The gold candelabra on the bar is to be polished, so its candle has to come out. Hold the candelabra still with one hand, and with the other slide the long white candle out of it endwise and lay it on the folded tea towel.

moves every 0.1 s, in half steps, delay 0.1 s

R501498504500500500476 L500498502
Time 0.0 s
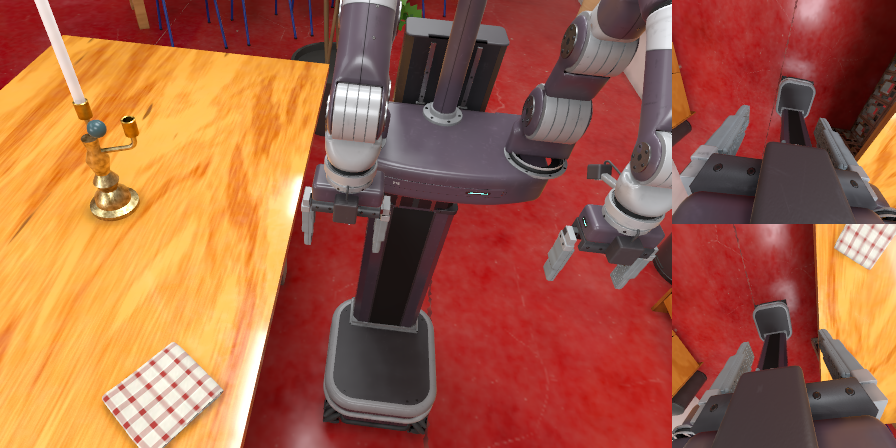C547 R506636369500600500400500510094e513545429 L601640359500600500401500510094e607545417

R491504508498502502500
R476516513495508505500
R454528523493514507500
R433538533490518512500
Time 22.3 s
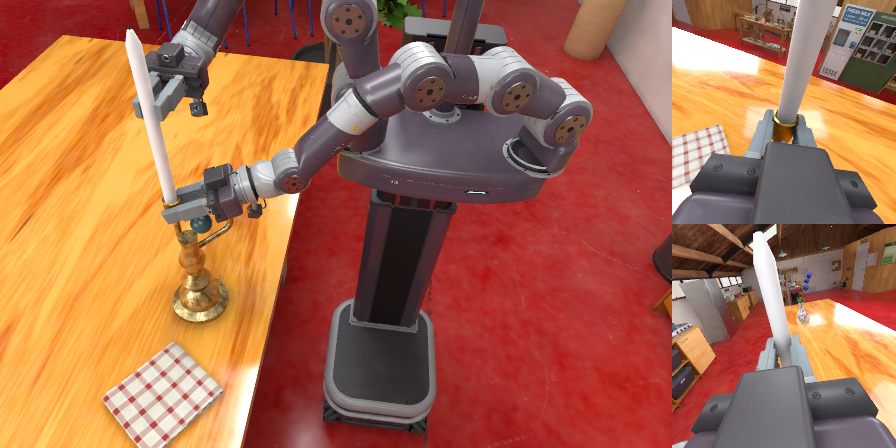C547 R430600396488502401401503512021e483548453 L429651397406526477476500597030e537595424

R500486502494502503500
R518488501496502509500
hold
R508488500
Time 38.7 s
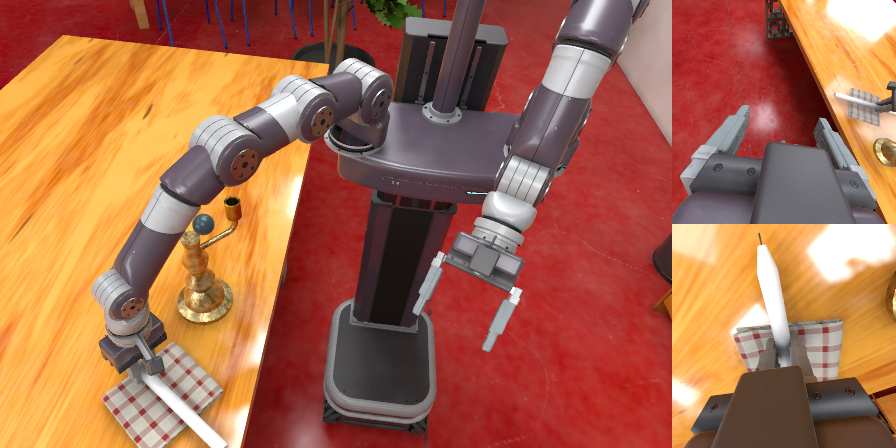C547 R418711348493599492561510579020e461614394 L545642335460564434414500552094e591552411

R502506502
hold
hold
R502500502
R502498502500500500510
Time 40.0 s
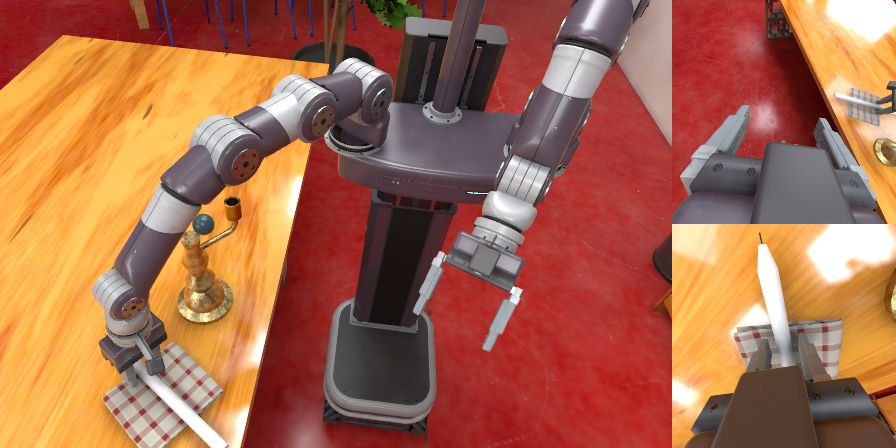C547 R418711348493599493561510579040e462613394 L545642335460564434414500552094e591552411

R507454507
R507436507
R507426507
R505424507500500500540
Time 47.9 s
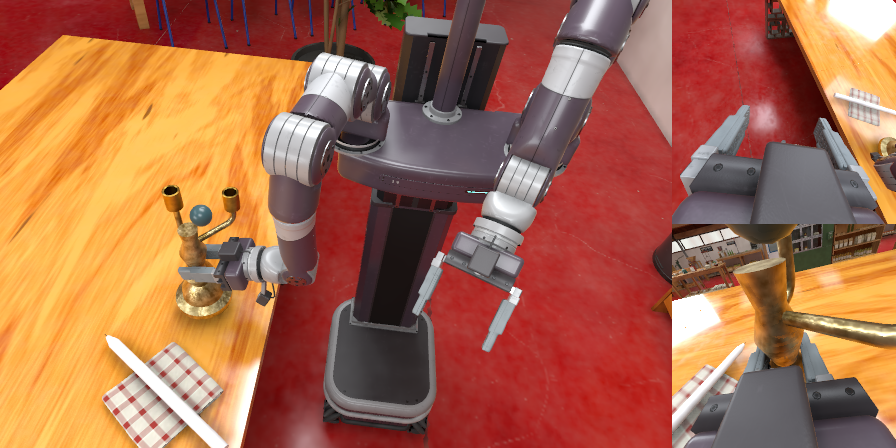C547 R433685392404524517517500599044e490602382 L545642335460564434414500552094e591552411

hold
hold
hold
R494492513
R483492526500502500500
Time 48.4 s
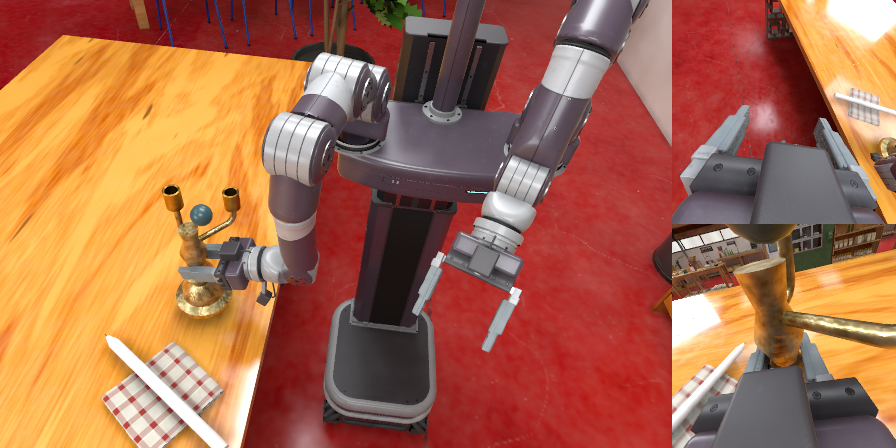C547 R433684393404524516517500599044e489601382 L545642335460564434414500552094e591552411

R467494541500504500500e453502511 Le500502500
R457494551500508502500e443504519
R447494561502512502500
R440492570500514500500
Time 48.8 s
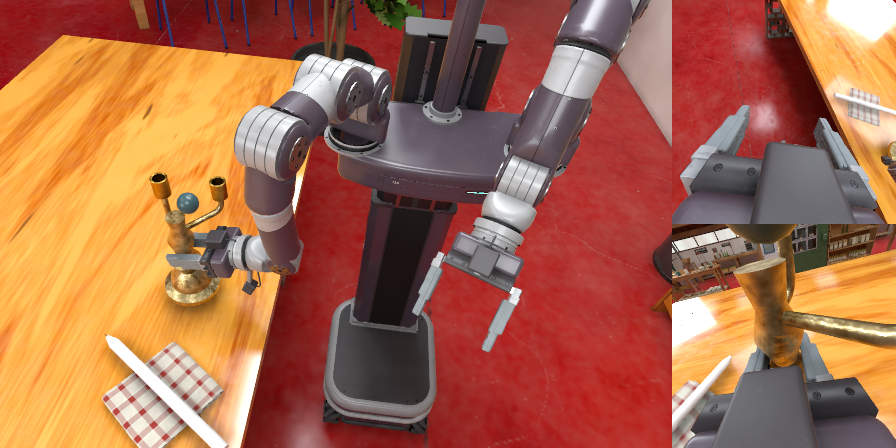C547 R422685404405524522522500597044e477602388 L545642335460564434414500552094e592553412

R439490573500516500500
R441490572500516500500
R440490570498516500500
R438492571498516502500
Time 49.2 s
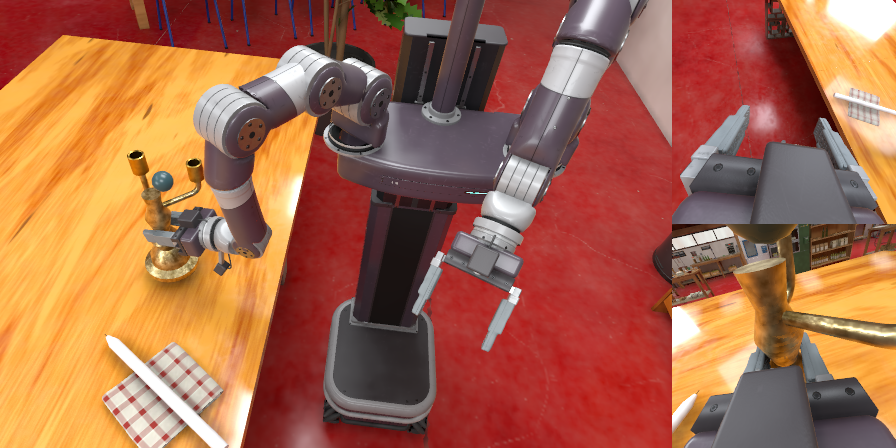C547 R407685420409525533534500594044e461601400 L545642335460564434414500552094e592553412

R438492571500516502500
R439492573500518500500
R441490572500518500500
R440490570500516500500
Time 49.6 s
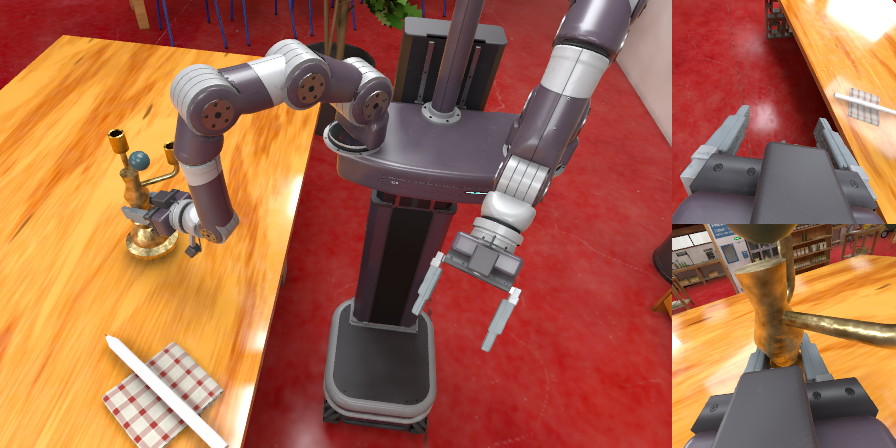C547 R394685434413524543544499590044e453602410 L545642335460564434414500552094e592553412

R440490569498516500500
R438490569498516502500
R438490569500516502500
R438490569500514500500
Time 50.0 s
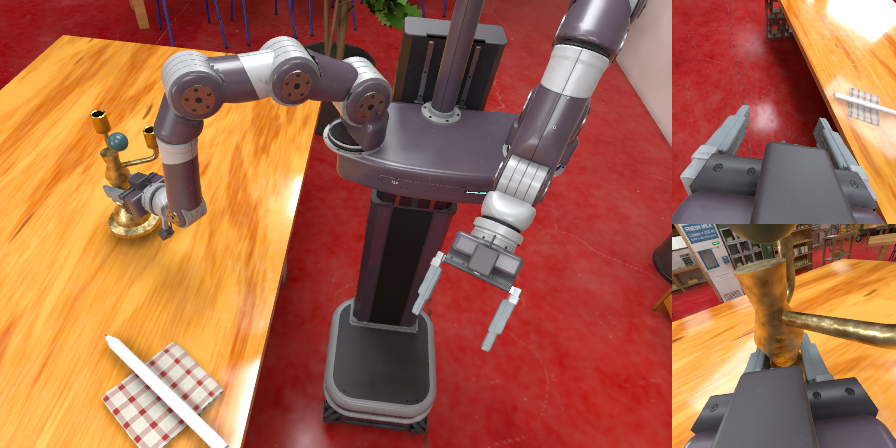C547 R378685451420524555556499583044e443604425 L545642335460564434414500552094e592553412

R441492564498512500500
R448494559498510502500
R464504544498508502500
R477512527
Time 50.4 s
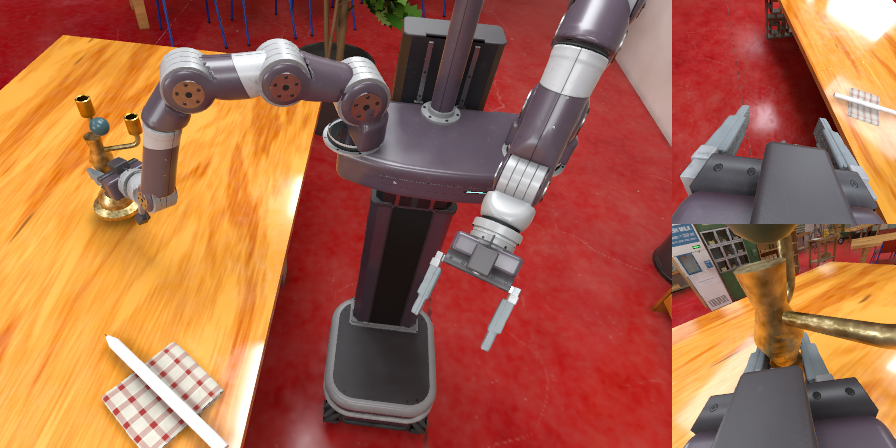C547 R366687464425524561563500578044e439609434 L545642335460564434414500552094e592553412

R490514510
R498508500
R504504497
R504506499
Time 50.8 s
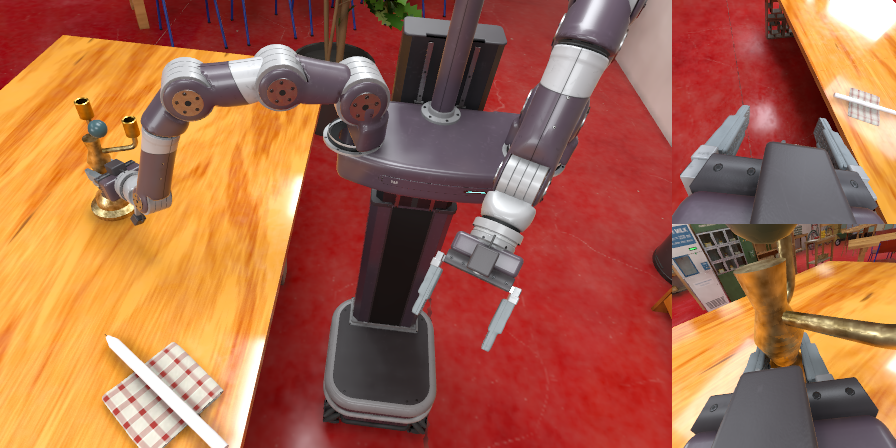C547 R365690466425523561563500578044e438613435 L545642335460564434414500552094e592553412

R502508500
hold
hold
R502508500498500498527
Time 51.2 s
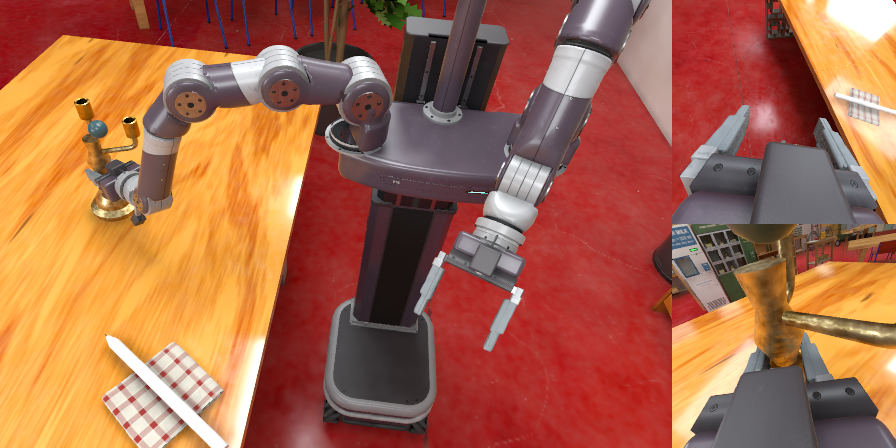C547 R365690466424523561563500578044e438615435 L546642335460564434414500552094e591553412

R502504500
hold
R506496499
R517492493
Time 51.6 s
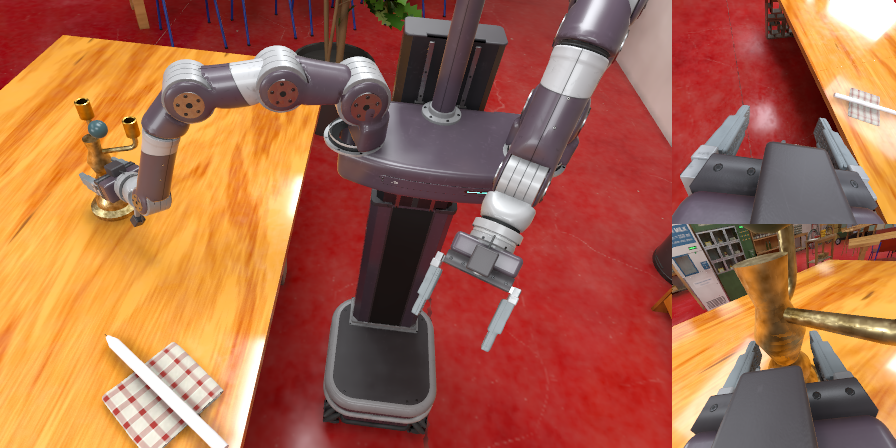C547 R364691465425524561563500578071e438614435 L545642335460564434414500552094e592553412

R529488482
R545484469
R557480459
R564474453
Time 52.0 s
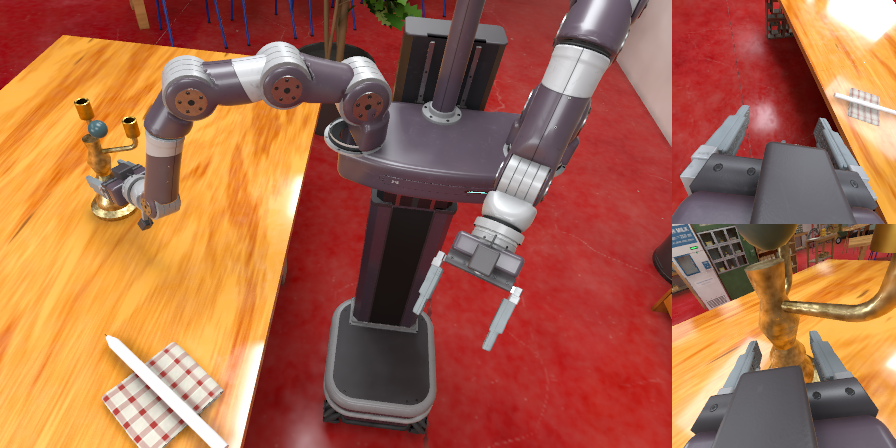C547 R373688459424524561563500578071e441609429 L545642335460564434414500552094e592553412

R570472450502500500500
R570468452
R569464456500500500524
R560462464
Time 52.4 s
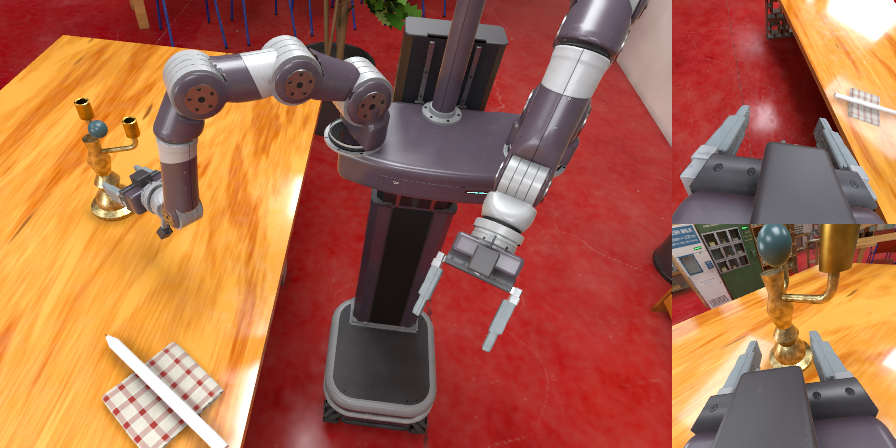C547 R388681447424524560562500578071e448600419 L545642335460564434414500552094e592553412

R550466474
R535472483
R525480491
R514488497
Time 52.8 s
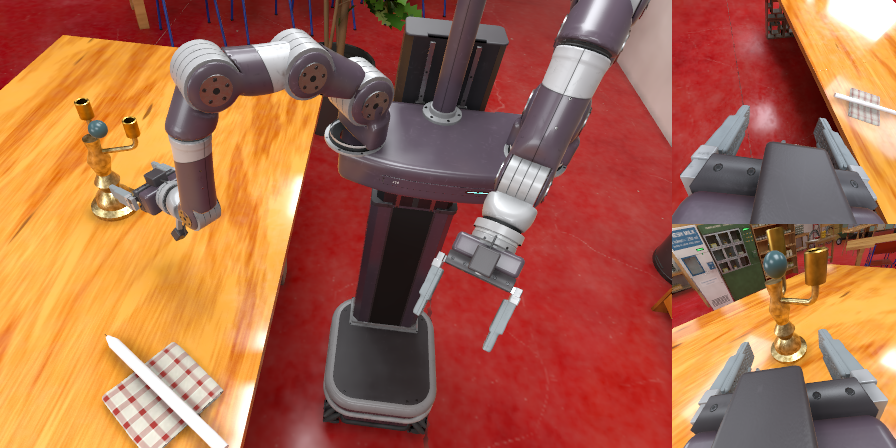C547 R396675443424525560562500578094e453594414 L545642335460564434414500552094e592553412

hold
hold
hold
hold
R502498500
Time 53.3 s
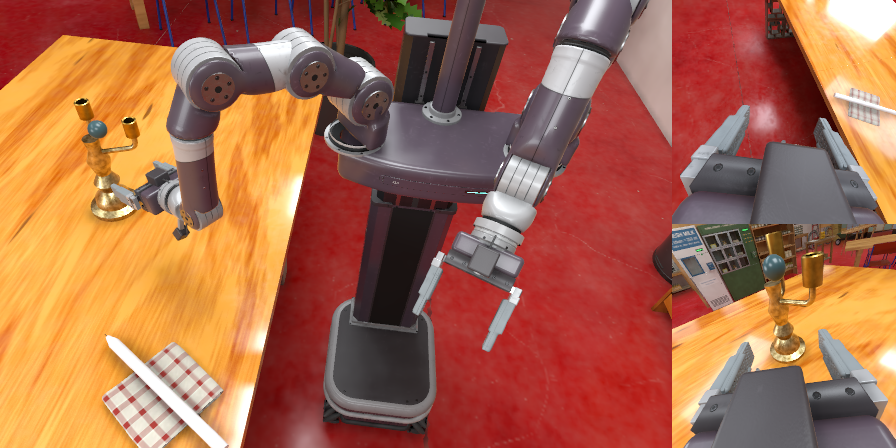C547 R397675442424525561563500578094e453593414 L545642335460564434414500552094e592553412

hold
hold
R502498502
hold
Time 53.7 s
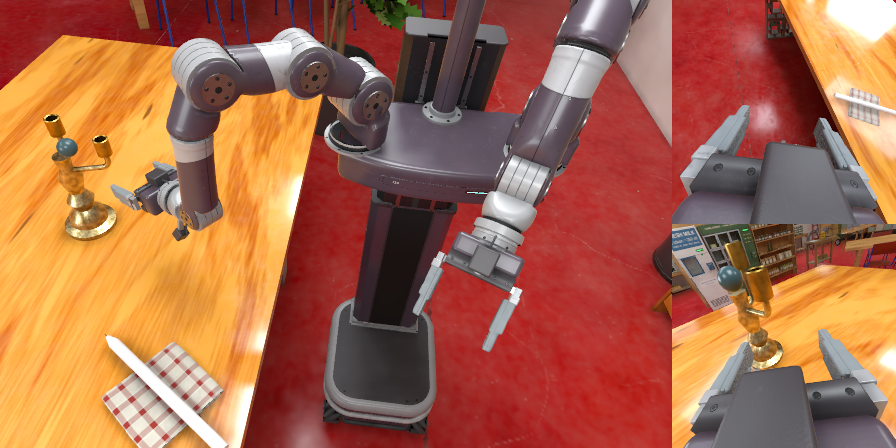C547 R396675442424525561563500578094e453594413 L545642335460564434414500552094e592553412

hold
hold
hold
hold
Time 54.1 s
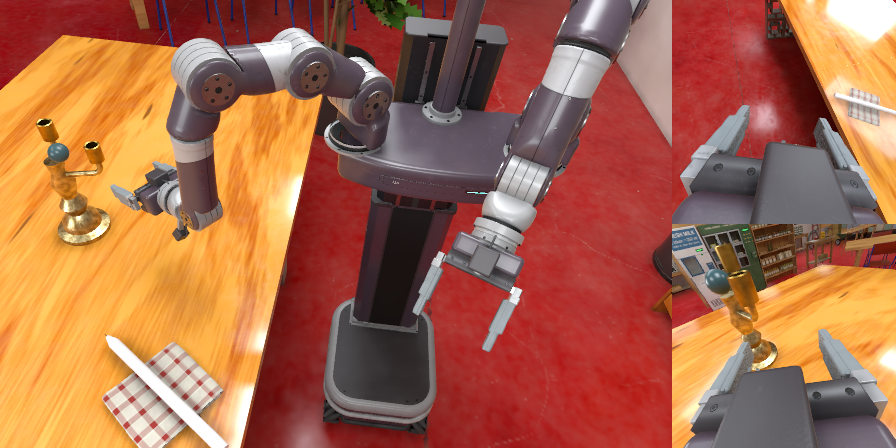C547 R396675442424525561563500578094e453594413 L545642335460564434414500552094e592553412

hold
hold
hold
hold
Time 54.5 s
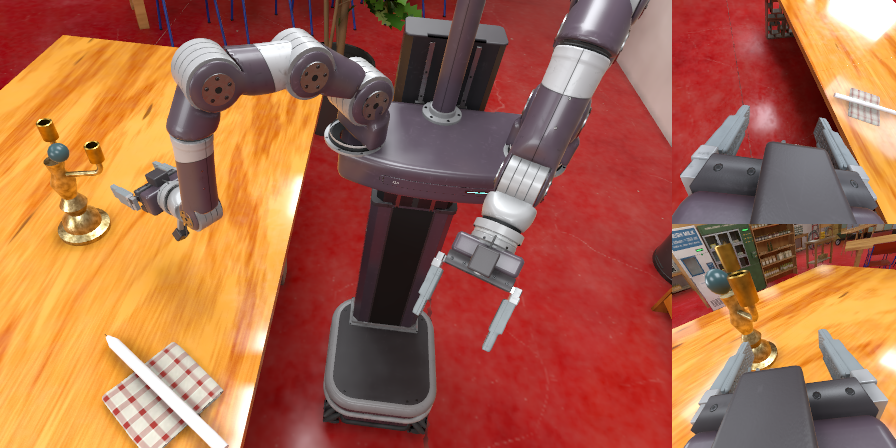C547 R396675442424525561563500578094e453594413 L545642335460564434414500552094e592553412

hold
hold
hold
hold
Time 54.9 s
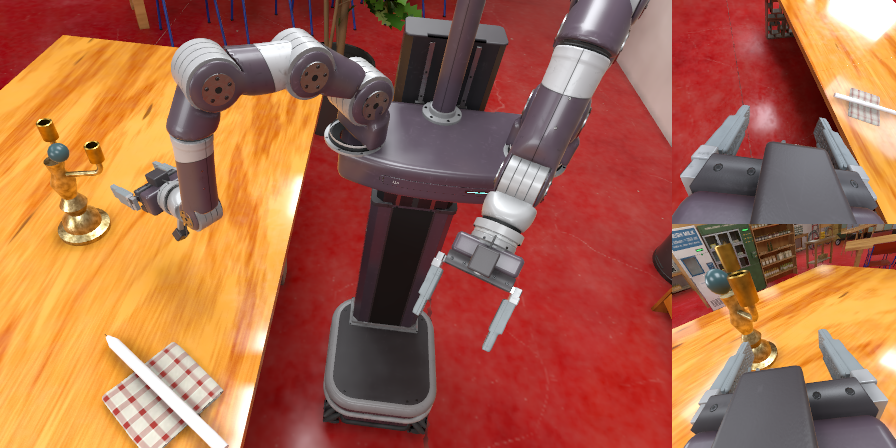C547 R396675442424525561563500578094e453594413 L545642335460564434414500552094e592553412

done
